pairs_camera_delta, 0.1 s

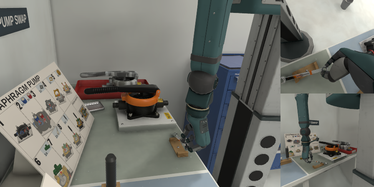R 150 165 664, -39 53 75, 43 83 -36, 3, tips 16 34 123, 16 61 124, 6 44 68. Base. Camera 478, 4 -92 -39

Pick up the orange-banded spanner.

position x=+2 y=-30 z=+0 rotation rx=+0.2 ry=+0.1 rz=-0.1 grip=-3 thumb thumb_x=+0 thumb_y=+2 thumb_z=-1 index index_x=+0 index_y=-4 index_z=-1 middle middle_x=+0 middle_y=+0 middle_z=-3 | base forward=+0 left=+0 turn_left=+0.0
